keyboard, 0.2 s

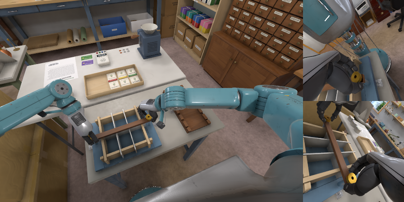R -14 523 316, 2 100 0, -82 1 58, 35, tips 15 22 124, 24 71 125, 7 72 125. L -257 523 220, 0 100 0, -72 0 69, 33, tips 15 -22 124, 24 -71 125, 6 -70 125. Base. Camera 622, 0 79 62, 100 0 0

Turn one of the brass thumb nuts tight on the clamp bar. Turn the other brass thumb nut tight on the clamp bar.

R> a1 s1 q19 L> w1 q19 middle 0 -1 0
